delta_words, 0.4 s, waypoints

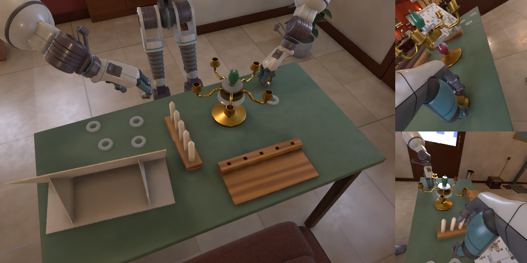R -211 677 703, 7 94 33, 98 0 -19, 53, tips 22 21 153, 34 94 155, 9 95 155. L 313 913 1008, 0 100 -1, 72 1 70, 18, tips 21 -34 154, 34 -73 155, 9 -72 154. Base. Camera 941, 0 79 62, 100 0 0

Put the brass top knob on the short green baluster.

R right 0 tipaway 0 open 1t500499500m500501500 L up 14 near 2 ccw 1 close 18t501491498i500501499m500505499 B500500500
